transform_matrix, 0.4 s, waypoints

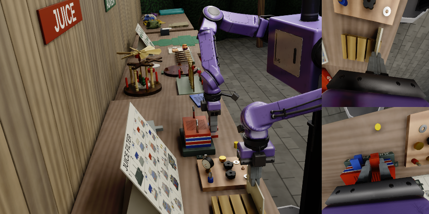R 429 6 942, 0 -1 -100, 14 99 -1, 25. L 421 389 950, 0 0 -100, -99 13 0, 3. Base. Camera 761 1123 1548, -10 -91 -40, -99 15 -8
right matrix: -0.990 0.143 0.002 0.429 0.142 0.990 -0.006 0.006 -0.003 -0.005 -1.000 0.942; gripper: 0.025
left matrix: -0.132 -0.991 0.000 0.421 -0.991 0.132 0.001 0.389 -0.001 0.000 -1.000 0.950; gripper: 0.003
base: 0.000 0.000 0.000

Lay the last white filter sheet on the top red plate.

right matrix: -0.990 0.142 0.002 0.430 0.142 0.990 -0.006 0.006 -0.003 -0.005 -1.000 0.942; gripper: 0.038
left matrix: -0.132 -0.991 0.004 0.421 -0.991 0.132 0.001 0.389 -0.001 -0.004 -1.000 0.950; gripper: 0.000
